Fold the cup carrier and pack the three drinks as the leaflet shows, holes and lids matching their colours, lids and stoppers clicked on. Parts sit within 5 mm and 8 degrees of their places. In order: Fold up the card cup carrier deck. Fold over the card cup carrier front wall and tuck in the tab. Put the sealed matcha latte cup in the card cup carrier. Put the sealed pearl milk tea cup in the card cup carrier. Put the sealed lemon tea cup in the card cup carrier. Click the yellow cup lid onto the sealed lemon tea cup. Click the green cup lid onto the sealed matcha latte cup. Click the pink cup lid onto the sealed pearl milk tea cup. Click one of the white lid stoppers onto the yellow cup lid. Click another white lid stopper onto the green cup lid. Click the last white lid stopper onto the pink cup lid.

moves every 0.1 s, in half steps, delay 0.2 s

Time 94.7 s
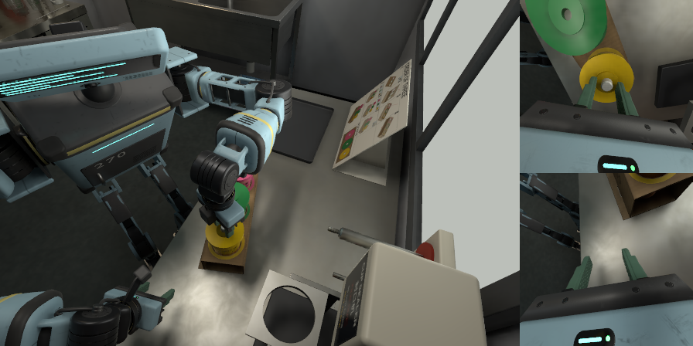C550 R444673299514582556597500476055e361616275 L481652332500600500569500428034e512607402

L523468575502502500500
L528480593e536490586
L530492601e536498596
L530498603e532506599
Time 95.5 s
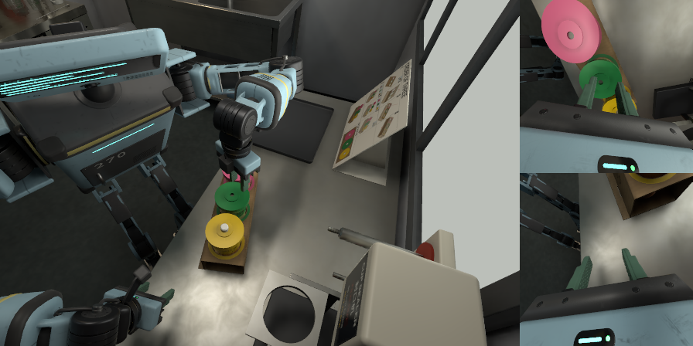C550 R444673299514582556597500476055e361616275 L490643361500600500568500427034e522604432

L530510603502502500500
L528514603
L528514603502502502500
L528514605
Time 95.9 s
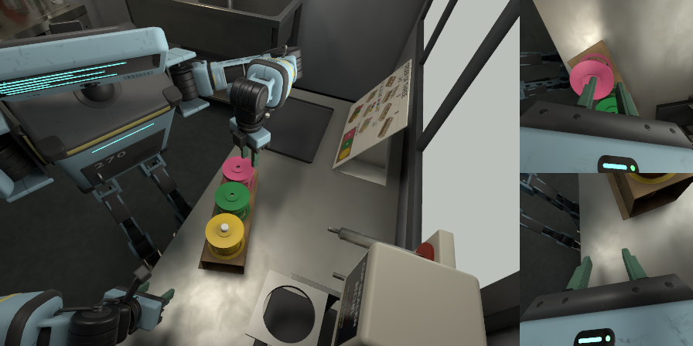C550 R444673299514582556597500476055e361616275 L496645384500600499567499426034e523609456

L528516603500502500500
L526518603
L526518603502502500500
L526518603
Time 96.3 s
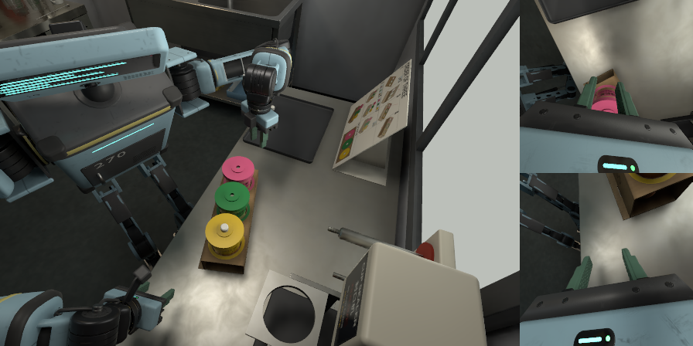C550 R444673299514582556597500476055e361616275 L503649409500600499566500425034e516615482

L526520603502502500500e422528593
L524522603e414530584
L522526603500502500500
L520528603e399504568
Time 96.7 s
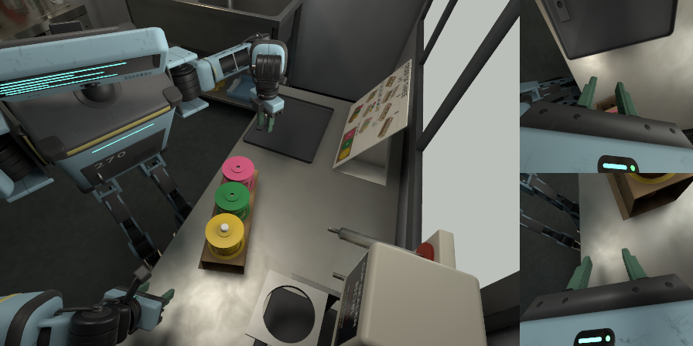C550 R444673299514582556597500476055e361617275 L508653432500600500565500424034e500621504

L518530603e393480562
L518530603502502500500e396472552
L514532603e404486538
L510536601e413504528
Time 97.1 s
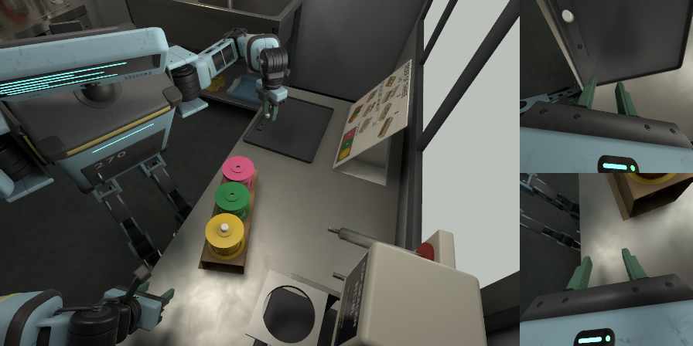C550 R444672299514582556597500476055e361616275 L512658451500600499564500424034e478622520

L504542596500502498500e421510519
L491548578e425508515
L482550557502502500500e442508510
L485542531e466508505
